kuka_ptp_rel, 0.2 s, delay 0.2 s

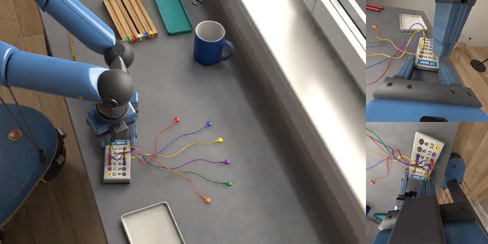R joints -12 40 53 8 -102 45, 606 -69 66, -18 11 -98, -53 -85 1, 5. L joints -11 19 55 73 -48 89, 618 -50 21, 44 -81 -39, -88 -47 0, 60. Torso joints 695. Camera 1061 -761 1205, -22 57 -79, 90 44 6

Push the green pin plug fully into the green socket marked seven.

R: PTP_REL {A1 0.03, A2 -0.07, A3 -0.22, A4 -0.01, A5 0.28, A6 -0.08}
R: GRIP(0.0)
L: GRIP(49.6)
